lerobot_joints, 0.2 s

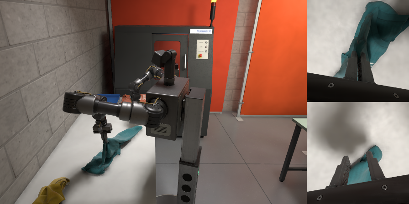R joints 97 53 -123 115 -62 -8 40, 432 -374 93, 0 0 -100, -95 -31 0, 34. L joints 102 22 -112 119 -68 7 109, 424 149 176, -9 -3 -100, 97 23 -9, 4. Torso joints 791. Base. Camera -222 1132 934, 28 -88 -39, -95 -31 1
{"right_j1.pos": 96.7, "right_j2.pos": 53.2, "right_j3.pos": -123.4, "right_j4.pos": 114.6, "right_j5.pos": -62.4, "right_j6.pos": -7.5, "right_j7.pos": 40.1, "right_grip.pos": 31, "left_j1.pos": 102.2, "left_j2.pos": 22.3, "left_j3.pos": -111.8, "left_j4.pos": 119.0, "left_j5.pos": -67.7, "left_j6.pos": 6.6, "left_j7.pos": 108.5, "left_grip.pos": 4, "t1.pos": 790.6, "forward.pos": 0.0, "left.pos": 0.0, "turn_left.pos": 0.0}

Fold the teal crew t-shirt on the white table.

{"right_j1.pos": 96.7, "right_j2.pos": 53.2, "right_j3.pos": -123.4, "right_j4.pos": 114.6, "right_j5.pos": -62.4, "right_j6.pos": -7.5, "right_j7.pos": 40.1, "right_grip.pos": 31, "left_j1.pos": 100.5, "left_j2.pos": 22.9, "left_j3.pos": -112.8, "left_j4.pos": 113.1, "left_j5.pos": -67.0, "left_j6.pos": 8.7, "left_j7.pos": 102.3, "left_grip.pos": 5, "t1.pos": 790.6, "forward.pos": 0.0, "left.pos": 0.0, "turn_left.pos": 0.0}
